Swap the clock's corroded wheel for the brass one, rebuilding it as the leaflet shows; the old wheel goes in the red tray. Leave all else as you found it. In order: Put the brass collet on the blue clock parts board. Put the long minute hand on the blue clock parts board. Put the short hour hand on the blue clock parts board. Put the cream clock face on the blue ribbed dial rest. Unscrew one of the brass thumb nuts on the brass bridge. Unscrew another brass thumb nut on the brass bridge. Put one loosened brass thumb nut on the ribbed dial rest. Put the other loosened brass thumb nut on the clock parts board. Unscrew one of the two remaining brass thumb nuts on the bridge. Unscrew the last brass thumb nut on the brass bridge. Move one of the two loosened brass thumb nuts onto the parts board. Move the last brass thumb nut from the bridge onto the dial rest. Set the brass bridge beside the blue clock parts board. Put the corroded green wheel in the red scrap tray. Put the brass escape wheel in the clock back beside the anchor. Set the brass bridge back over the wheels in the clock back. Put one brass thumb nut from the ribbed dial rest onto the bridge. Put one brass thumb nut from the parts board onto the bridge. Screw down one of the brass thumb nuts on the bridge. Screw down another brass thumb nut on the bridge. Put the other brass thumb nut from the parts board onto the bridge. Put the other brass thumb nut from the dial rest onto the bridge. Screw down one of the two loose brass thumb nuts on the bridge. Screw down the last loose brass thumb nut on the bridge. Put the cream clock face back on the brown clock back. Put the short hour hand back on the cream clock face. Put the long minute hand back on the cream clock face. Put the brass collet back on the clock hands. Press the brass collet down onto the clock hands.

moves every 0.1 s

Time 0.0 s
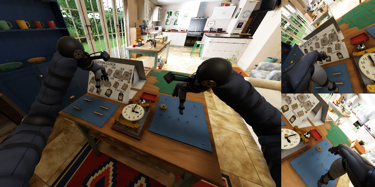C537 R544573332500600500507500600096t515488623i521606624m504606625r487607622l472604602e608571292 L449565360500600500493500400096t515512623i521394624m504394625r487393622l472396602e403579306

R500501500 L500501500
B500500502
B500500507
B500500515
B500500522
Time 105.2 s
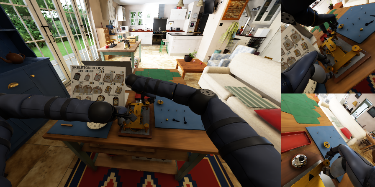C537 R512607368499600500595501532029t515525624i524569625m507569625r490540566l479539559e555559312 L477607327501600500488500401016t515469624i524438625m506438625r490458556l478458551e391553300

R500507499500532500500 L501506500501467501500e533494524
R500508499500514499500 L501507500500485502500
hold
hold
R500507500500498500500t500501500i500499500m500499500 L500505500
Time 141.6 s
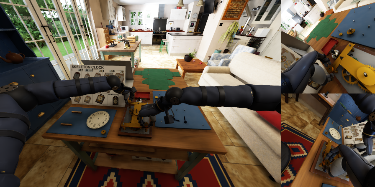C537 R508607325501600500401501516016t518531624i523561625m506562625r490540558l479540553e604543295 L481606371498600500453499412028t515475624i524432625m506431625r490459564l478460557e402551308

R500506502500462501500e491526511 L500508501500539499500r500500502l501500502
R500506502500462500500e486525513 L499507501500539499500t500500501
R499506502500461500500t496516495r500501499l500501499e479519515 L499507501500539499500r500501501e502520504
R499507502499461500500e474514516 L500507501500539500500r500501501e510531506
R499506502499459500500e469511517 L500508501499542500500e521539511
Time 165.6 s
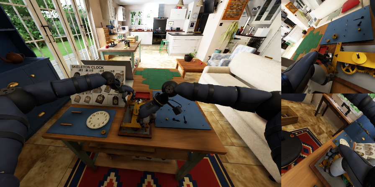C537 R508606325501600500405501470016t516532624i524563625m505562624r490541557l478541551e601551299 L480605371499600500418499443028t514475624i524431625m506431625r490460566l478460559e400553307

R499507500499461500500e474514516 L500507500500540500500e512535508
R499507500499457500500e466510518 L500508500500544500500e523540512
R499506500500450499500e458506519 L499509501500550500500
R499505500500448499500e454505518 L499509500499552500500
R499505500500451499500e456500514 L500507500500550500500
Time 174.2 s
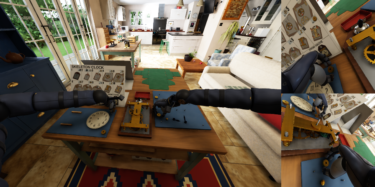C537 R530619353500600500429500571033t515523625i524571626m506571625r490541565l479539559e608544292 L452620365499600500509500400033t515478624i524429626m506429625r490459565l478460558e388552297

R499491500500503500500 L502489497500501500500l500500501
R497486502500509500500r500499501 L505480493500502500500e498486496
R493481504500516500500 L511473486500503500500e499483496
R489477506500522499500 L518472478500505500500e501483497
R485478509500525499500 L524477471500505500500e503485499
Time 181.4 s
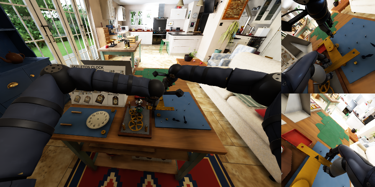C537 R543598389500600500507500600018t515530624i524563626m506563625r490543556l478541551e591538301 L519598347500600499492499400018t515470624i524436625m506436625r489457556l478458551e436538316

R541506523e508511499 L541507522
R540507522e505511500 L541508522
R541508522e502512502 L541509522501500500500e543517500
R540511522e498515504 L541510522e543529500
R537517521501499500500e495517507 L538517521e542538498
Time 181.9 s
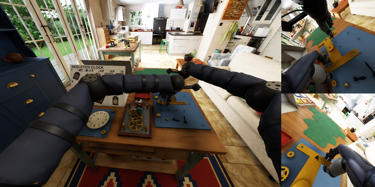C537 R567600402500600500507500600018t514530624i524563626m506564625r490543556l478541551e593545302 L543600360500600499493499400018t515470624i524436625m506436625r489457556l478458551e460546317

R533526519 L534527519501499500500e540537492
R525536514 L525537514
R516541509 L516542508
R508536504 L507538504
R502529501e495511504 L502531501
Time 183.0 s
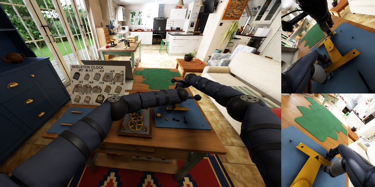C537 R578619408500600501506499600018t514530624i524563626m506563625r490543556l478541551e588560305 L554619366500600500494500400018t515470624i524436625m506436625r489457556l478458551e476566313

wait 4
R499505499
hold
R500505499
hold
hold
R499506499t501518495i498490497m500492498 Lt501485495i498508497m500507497
Rt500506498i499496499m500497499 Lt500495499i499503499m500503499
Rt500499500i500501500m500501500 Lt500501500i500499500m500499500
R500506499t500498500i500502500m500502499 Lt500502500i501498500m500498500
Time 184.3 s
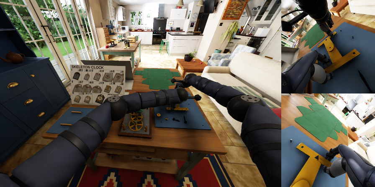C537 R577619408500600501506499600020t514529624i524564626m506564626r490543556l478541551e589560305 L554619366500600500494500400020t515471624i523436625m506436625r489457556l478458551e476566313

Rt500497500i500503500m500503500 Lt500503500i501497500m500497500
R500507499499500500500t500496500i500504500m500504500 Lt500503500i500496500m500496500
Rt501496500i500505500m500504500r500498504l500499503 L500508500t500503500r500500501l500500501
Rr500499504 Lr500502504l501502503
Rr500498507l501498506 Lt500502500i500499500m500499500r500501503l501503504
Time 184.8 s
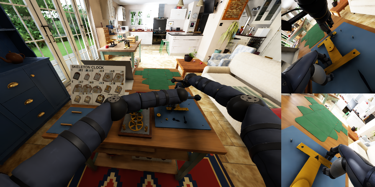C537 R578619408500600500506500600031t515523624i524570626m506570626r490541559l478541553e589560305 L554619366500600500494500400029t515475624i524431625m506431625r490458558l478459552e476567313

Rl501499503 Lm500499500r500501506l500501504
Rr500500503 Ll500500503
Rr500500502l500500502 Lr500501505l500500503
R500506500r500500502l500499502 L500506500
R500502500l500499502 L500502499
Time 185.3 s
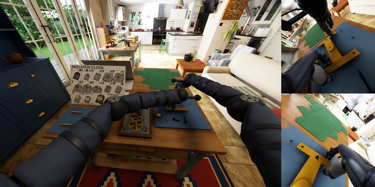C537 R578619408500600500506500600032t515523624i524571626m506570626r490540565l478539558e588560305 L554619366500600500494500400031t515477624i524430625m506430625r490460565l478460558e476567313

R500497500r500500501l500500502 L500497499r500500501l501500501
R500493500 L499493500
R499492499 L498490500500502500500l501500501
R497495498500498500500 L489483499500508500500
R495499497500496500500 L477476497500516500500
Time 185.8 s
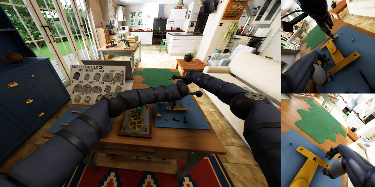C537 R577613408500600500506500600032t515523624i524571626m506570626r490540566l478539560e590557305 L553612366500600500491500400031t515477624i524430625m506430625r490460566l479460559e472563315

R492501496500495500500 L463475496499522500500
R491501495500495500500e505492497 L454478495499526500500e432487513
R491500494500495500500 L448487494499527500500e429494506
R492499494500494500500 L445496493500526500500e429501500
R492500495500494500500 L444504492499525500500e431505494
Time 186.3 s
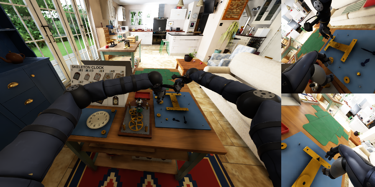C537 R573609405501600500495500600032t515523624i524571626m506570626r490540566l478539560e593554304 L528598363500600501447501415031t515477624i524430625m506430625r490460566l479460559e437559319

R492501495500494500500 L443508493499524500500e435506488
R492501495500495500500 L445513494499524500500
R493501496500496500500 L449518494499523500500
R494503496500496500500 L461523495499520500500
R495504497500496501500 L474524497499515499500
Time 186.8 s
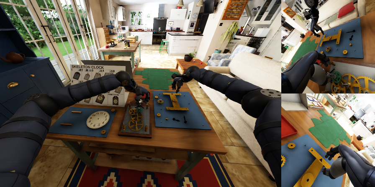C537 R569606403501600500486500599032t515523624i524571626m506570626r490540566l478539560e595552302 L501601360500600501417500444031t515477624i524430625m506430625r490460566l479460559e410564312

R496504497500497501500 L487520498499508500500
R497504497500498500500
L500508500
L500507500500500500500
hold
hold
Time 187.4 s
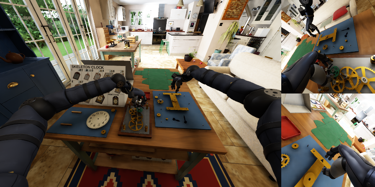C537 R568604402501600500483500599032t515523624i524571626m506570626r490540566l478539560e596551302 L498605360500600500413500450031t515477624i524430625m506430625r490460566l479460559e407566310

hold
hold
R500508500
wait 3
Rt500499500i500501500m500500499
Rt500492501i499510501m499492495
Rt500479502i496523501m499478478
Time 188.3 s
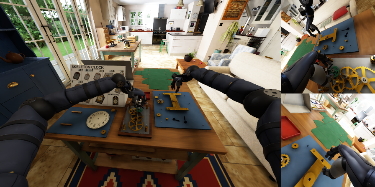C537 R568605402501600500483500599035t515521625i524574626m506568624r490540566l478539560e595552302 L498605360500600500413500450031t515477624i524430625m506430625r490460566l479460559e407566311

Rt500471499i495529498m500475460
Rt501474497i494523496m500484461
Rt500485497i494512497m501497475
Rm501500489
Ri499501500
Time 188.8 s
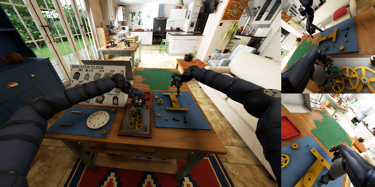C537 R568605402501600500483500599071t515489623i516606624m506544577r490540566l478539560e595552302 L498605360500600500413500450031t515477624i524430625m506430625r490460566l479460559e407566311

hold
R498507499500498500500t500507501i500488502
R495507497500496500500t500511501i500488501 Lt501495500i499502500m500503500r500500499
R491508494500494500500t500513500i500489500 Lt500498500i500502500r501500500
R488508492500492500500t500511497i500494498 Lt500497500
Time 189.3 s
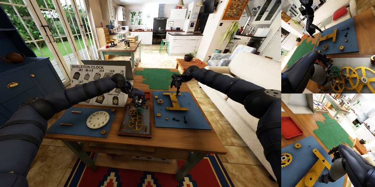C537 R566605401501600500479500598056t515497624i515593627m506543575r490540566l478539560e596552301 L498605360500600500413500450028t515474624i523431625m506431625r490460566l479460559e407566310

R486508492500491501500t500511491i500490487 Lt501491498i500505499m500504498r500500498l500500498
R485509491500490501500t501512483i501488482 Lt500499500i500501500m500501500r499500500l500501500
R485509490501490500500t501509486i501491485 Lt500494499i499503500m500504500r499500499l500500499
R484509490501490500500t501511492i501491494 Lt500501501i500499501m500500501r500500501l500500501
R484508490500490501500t501511497i501490499 Lt500504501m500498500
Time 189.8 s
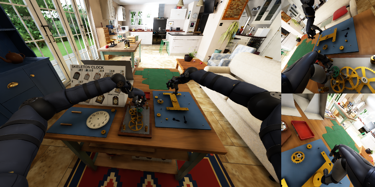C537 R559605397500600502463499593029t516516608i516577608m506543575r490540566l478539560e599553300 L498605360500600500413500450018t515468623i523435625m506436625r490460565l479461558e407566310

R484509490500489501500t501510499i501495500
R484508490500489501500t500501500i501496500
R484509490500490500500i500498500e500499500
R484508490501490500500t500498500
R484508491501490501500t500503500
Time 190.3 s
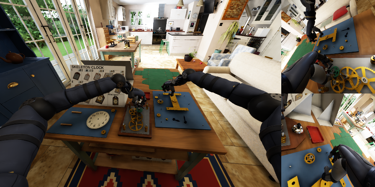C537 R550606391499600502446498584017t517523607i517568608m506543575r490540566l478539560e599554300 L498605360500600500413500450024t515473624i524434626m506433625r490460566l478461559e407566310

R485509491500490501500t500502499i501497499m500500499
R486509492500490501500t500503500i500499500
R487509492500491500500t500502499i500497499 L500512500
R488508492500492500500t500501500i499501500m500500501 L500518500
R489509493500493500500 L500523500
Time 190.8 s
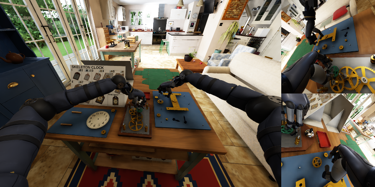C537 R542607387498600502431497572012t517527606i518565607m506543574r490540566l478539560e599557300 L498607360500600500413500450024t515473624i524434626m506433625r490460566l478461559e407567310

R491510495500493501500 L501522500
R493510496500494501500 L501519500
R495510497501495500500 L500515500
R497510497 L499511500
R498509499500498500500
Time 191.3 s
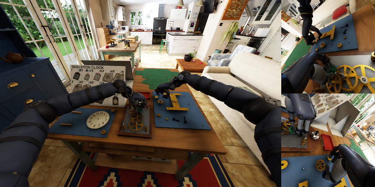C537 R538609385497600503424496565013t517527606i517567607m506543575r490540566l478539560e598559300 L498613360500600500413500450024t515473624i524434626m506433625r490460566l478461559e407570310

R500508500 L500508500
hold
hold
hold
R500518500 Lt500495500i500505500m500507501
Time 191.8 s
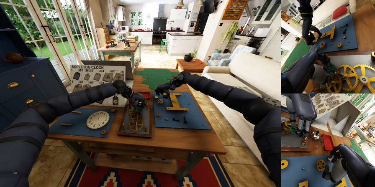C537 R538609385497600503423496564013t517527606i517567607m506543575r490540566l478539560e598559301 L498613360500600500413500450024t515473624i524434626m506433625r490460566l478461559e407570310

R499528500 Lm500510501
R499531500 L500507500t500495500i500506500m500505500
R500527500e499507500 Lt500496500i500506500m500504499
R500521500 Lt500496500
R500516500 Lt500496500
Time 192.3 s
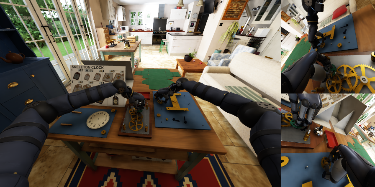C537 R538619385497600503423496564013t517527606i517567607m506543575r490540566l478539560e597564301 L498613360500600500413500450009t515466625i524443626m506442625r490460566l478461559e407570310

L500506500t500497499i500502499
L500505500t501491497i499505498m500504498r500500498l501500498
L500502500t501485495i498508497m499507497r500500497
L500499500t501485494r500500497l501500497
L500495500t501485494i499508497m499507497r500500497
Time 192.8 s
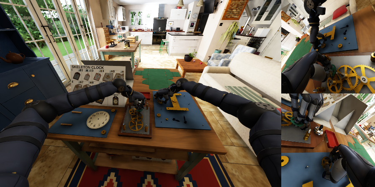C537 R538620385497600503423496564013t517527606i517567607m506543575r490540566l478539560e597564301 L498610360500600500413500450004t516463623i523444625m506444624r490460563l479461556e407569310

L501492500t501486495r500500497l500500498
L501489500r500500497l500500498
L500487500i498508497r500500497l500499498
L500486500e500488501
L500488499t500486495r500499498l500499498e500488501
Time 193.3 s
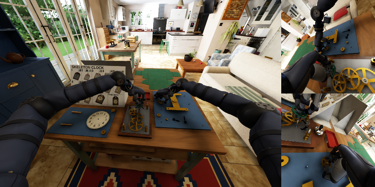C537 R538620385497600503423496564013t517527606i517567607m506543575r490540566l478539560e597565301 L498600360500600500413500450003t516463623i524445625m505444624r490460559l479460553e407565311

L500493500e501492501
L500500500e501495501
L500503500r500499499l500499499e500498500
hold
hold
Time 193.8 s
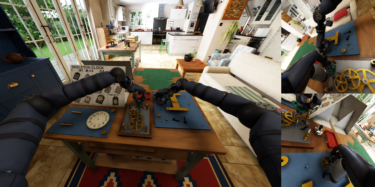C537 R538620385497600503423496564013t517527606i517567607m506543575r490540566l478539560e597564301 L498597360500600500413500450003t515463623i524445625m505444624r490459557l478458552e407563311

Lr499499499
hold
hold
R500507499t500505500i500496500 L502507517501492500500
L505507535501483499500t500487496r500499499l500500499
Ri500495500 L508507546502477499500
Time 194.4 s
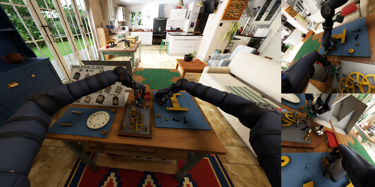C537 R538620385497600503423496564008t517530606i518564607m506543575r490540566l478539560e598565301 L499597367501600501420501440003t515463623i524445625m505444624r490458556l478458551e411562313

Ri500495500 L509507551502474499500e529494511
Rt500501500 L509507553503473498500e533492511
Rt500502500i500495500 L508508553503473498500
Rt500503500i500496500 L508516550503473499500t500488496i498506498
R500507500t501500500i500499500 L508526546503474499500t500489496m501506498
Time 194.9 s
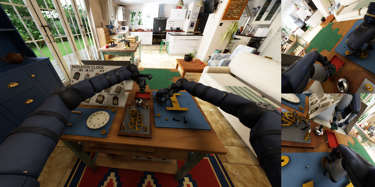C537 R538620385497600503423496564003t517533607i518558608m506543575r490540566l478539560e597564301 L504600397502600505461505408003t515463624i524445625m505444624r490457556l478458551e430560319

R500506500t501502498i501498498m500500499l501500499 L506537535502484499500
R500505500t501506496i501494496m500500497r500500497l501500497 L504544524502494499500
R499502500t500508496i501493496 L501541514t500490497i499506498m500505498
R499499500m500500497r500500497l501500497 L500532507t500491497i499505498
R500495499t500508497i501492496m500500497r500500497l501500498 L501522503t500492498m499504498
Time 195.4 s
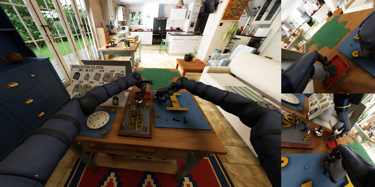C537 R538617385497600503423496564001t518534606i518558607m506543571r491540562l479539556e597563301 L505615406503600507470507405004t515464624i524445625m507444625r490457556l478458551e443568319

R501491499m500500497l500500498 L501515500t500493498i499504499
R500486500i502491496m500500497r499500497l500500498 L500511499i499503499
R500483500m500500497l500500498 L499509500t500494498
R499482500m500500497r500501497l500501498e501486499 L500508500m500503498e500499500
R500484499e501486499 Lr500500501l501500501e501497501
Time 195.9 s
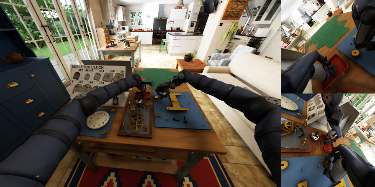C537 R538606385497600503423496564001t517534606i519557608m507543566r490541558l479540553e598558301 L505616407503600507470508405005t515465624i523445625m506444625r490457556l478458551e444568319

R500489499t501508496m500500497r500501498l500501499 Lt500493498
R500495500 Lt500489497i499505498m500505498
Lt501488496i499506498m500506498
R500505500m500501499r500501499l500501499 Lr500500499
Lm500506497
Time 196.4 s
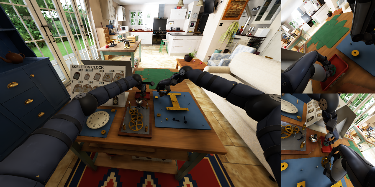C537 R538602384497600503423496564001t518534606i519557608m507544563r490542557l478541551e598555301 L505617406503600507470507405004t515464624i524445625m506444625r490457556l478458551e444568319

R500506500 Lt500491497i499505498m500505497l500500499
Lt500493498m500504498
Rm500501500r499501499 Lt500493498i499504498
Lt500495498i499503499m500503499
Lt500498500i500501500m500501500
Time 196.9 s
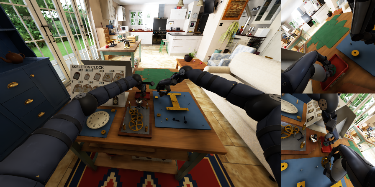C537 R538601385497600503423496564002t518534606i519557608m506545563r490543556l478541551e598555301 L505617406503600507470507405005t515464624i524445625m506444625r490457556l478458551e444568319

Lt500501500i500499500m500499500
Lt500502500i500498500m500498500
Lt500503500i500496500m500497500
Lt500504500i500496500m500496500
Lt500511500i500487500m500488500r500501502l501502502
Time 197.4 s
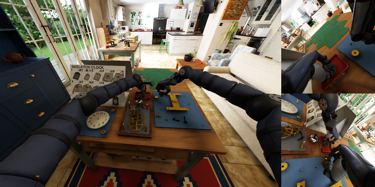C537 R538601385497600503423496564002t518534606i519557608m506545563r490543556l478541551e598555301 L505617406503600507470507405012t515468624i524441625m506440625r490457556l478458551e444568319

Lt500509500i500488500m500489500r500502506l501502505
Lr500501505l500501504
Lr500501503l500501506
Lt500501500m500499500r500500502
Lr500500502
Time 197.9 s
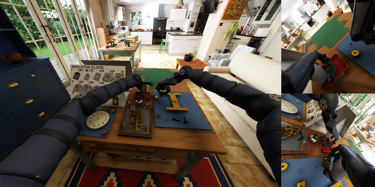C537 R538601385497600503423496564002t518534606i519557608m506545563r490543556l478541551e598555301 L505617406503600507470507405033t515477624i524429625m506429625r490459563l478461559e444568319

Lr500500502
Lr500500502l501500501
L500506500r500500502
L500502500r500500502
L500498500
L499494499
R498507499 L499490498
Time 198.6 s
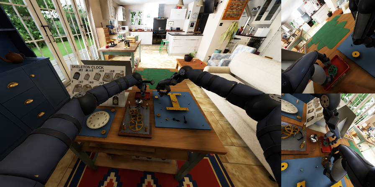C537 R538601385497600503423496564002t518534606i519557608m506545563r490543556l478541551e598555301 L505613406502600507470507405033t515477624i524429625m506429625r490459565l479461560e443566319

R492507495 L494483492499501501500
R484507490 L488478484499503501500
R478506486 L481474476499505500500
R473506483 L477475471499505500500e456484494
R471506482 L472481467498505500500e453487490
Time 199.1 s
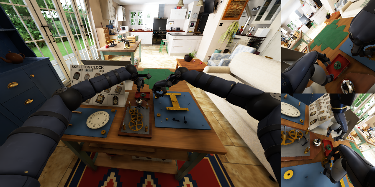C537 R529601379497600503423496564002t518534606i519557608m506545563r490543556l478541551e598554301 L498598397502600506465507407033t515477624i524429625m506429625r490459566l479461560e428560318

R471507482 L469490464498506501500e453491487
R472507483e495492502 L467498462498506501500e453496482
R472507482e493490503 L466504461498505501500e453500480
R471505482e492489503 L465506461498505500500e455501477
R471507482e490493504 L465509461498506500500e457502474
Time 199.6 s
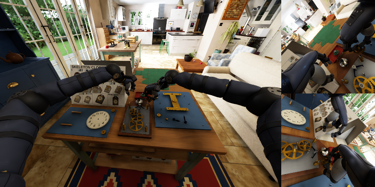C537 R514601370497600503423496564002t518534606i519557608m506545563r490543556l478541551e594549302 L481593377501600504456504410033t515477624i524429625m506429625r490459566l479461560e403558309

R472508483e490494504 L465509462498506500500
R473509484500500501500e490495504 L465508462498505501500
R477513486e490496504 L465508461498505501500
R482517488 L465508461498505501500
R487517492 L467508463497505500500
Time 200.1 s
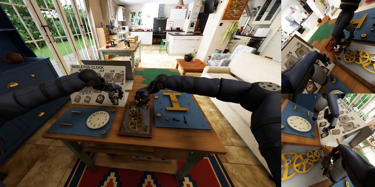C537 R501603362497600503423495564002t518534606i519557608m506545563r490543556l478541551e589547304 L462593357500600503448503415033t515477624i524429625m506429625r490459566l479461560e382558292

R491517494 L469508466498505500500
R495513497 L474508472498504500500
L481507478498503501500
R500507500t501507497i501491494 L490508488
L497508496
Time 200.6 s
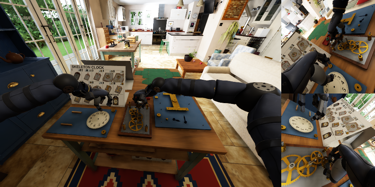C537 R498606361497600503423496564002t518534606i519557608m506545563r490543556l478541551e588548305 L450593344500600500443500418033t515477624i524429625m506429625r490459566l479461560e372559277

hold
hold
R500509500
R501511501
R501511501
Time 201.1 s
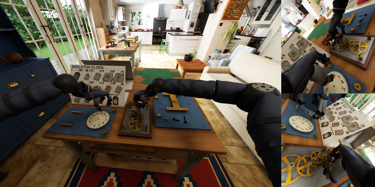C537 R498607361497600503423496564002t518534606i518557608m506545563r490543556l478541551e588548305 L450593344500600500443500418033t515477624i524429625m506429625r490459566l479461560e372559277

R500510500500501500500
R500511500
R500511499
R500510500
R500508500
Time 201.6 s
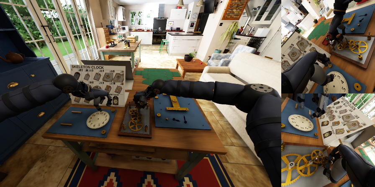C537 R498609361497600503424496565002t518534606i519557607m506545563r490543556l478541551e587549305 L450593344500600500443500418033t515477624i524429625m506429625r490459566l479461560e372559277

hold
hold
R500511500
R500516500
R500519499
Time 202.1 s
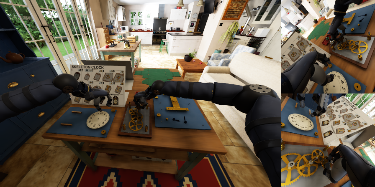C537 R498610361497600503424496565002t518534606i518557607m506545563r490543556l478541551e587550306 L450593344500600500443500418033t515477624i524429625m506429625r490459566l479461560e372559277

R500520499
R500520500
R500518500
R500515499
R500513500
